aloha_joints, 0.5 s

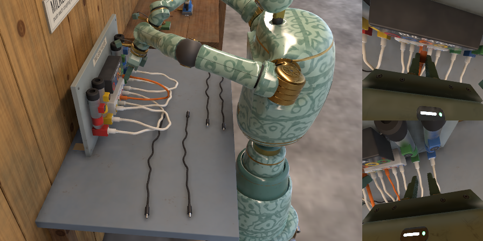R joints 120 44 -119 99 -116 72 -142, 581 -253 214, 42 -2 -91, -2 -100 1, 25. L joints 109 -12 -115 52 -107 76 -139, 617 -76 193, 42 -2 -91, -4 -100 0, 15. Torso joints 351. Base. Camera 339 1166 983, 3 -77 -64, -100 -5 1
[1.895, -0.202, -2.000, 0.901, -1.863, 1.326, -2.418, 0.14, 2.098, 0.772, -2.080, 1.726, -2.030, 1.264, -2.487, 0.23, 0.351, 0.000, 0.000, 0.000]

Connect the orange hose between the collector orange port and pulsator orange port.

[1.859, -0.250, -2.000, 0.757, -1.841, 1.334, -2.514, 0.00, 2.095, 0.771, -2.079, 1.721, -2.028, 1.262, -2.490, 0.23, 0.351, 0.000, 0.000, 0.000]
